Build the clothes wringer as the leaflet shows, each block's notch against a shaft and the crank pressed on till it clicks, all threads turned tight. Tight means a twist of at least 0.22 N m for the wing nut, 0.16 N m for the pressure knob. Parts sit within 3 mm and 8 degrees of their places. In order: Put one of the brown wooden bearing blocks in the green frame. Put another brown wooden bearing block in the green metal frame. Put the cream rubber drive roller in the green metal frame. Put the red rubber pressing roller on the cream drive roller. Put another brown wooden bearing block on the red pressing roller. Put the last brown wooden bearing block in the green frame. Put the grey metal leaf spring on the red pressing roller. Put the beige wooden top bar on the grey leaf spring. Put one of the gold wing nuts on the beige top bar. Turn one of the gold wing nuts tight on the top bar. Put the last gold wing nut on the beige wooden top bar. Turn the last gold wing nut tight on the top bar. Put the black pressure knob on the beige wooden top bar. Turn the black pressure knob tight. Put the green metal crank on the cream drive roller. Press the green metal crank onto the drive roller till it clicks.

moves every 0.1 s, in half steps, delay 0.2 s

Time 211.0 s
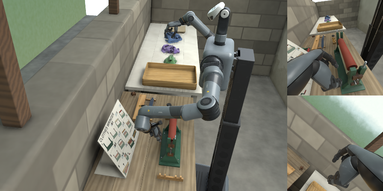C533 R557682760470595501405470504025t517518623i526575625m506544575r487540567e659696729 L529759540547588495504492400018t517478623i526430625m506457574r487460567e580678495

R494510499498504500500t500499500 L493498495502498500500e522560521
R481532492496510497500 L474492485503490505500e507532514
R464556487495518495500 L452488474504482509500
R451576482491524494500 L434484464506474513500
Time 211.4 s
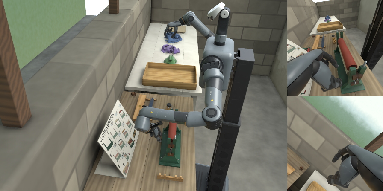C533 R557683760470595501405470505025t517518623i526575625m506544575r487540567e660696729 L528759540547588495504493400018t517478623i526430625m506457574r487460567e587693499

R443588479489528494500 L422478460507470516500
R443592479489530494500 L420474460507468516500e486516509
R443592481489530496500 L420470462507468518500
R445592481488530498500 L419462466505470517500
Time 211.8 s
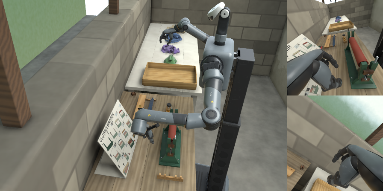C533 R547698756475597499406476522026t517517623i526575625m506544575r487540567e659697728 L515755533538592507523498403018t517478623i526430625m506457574r487460567e585695500

R445592479488532498500 L420446474503470517500
R443592479488532498500 L428428484503472517500
R443592481488530500500 L445412491501472516500
R445592481488530500500 L464398499500470518500
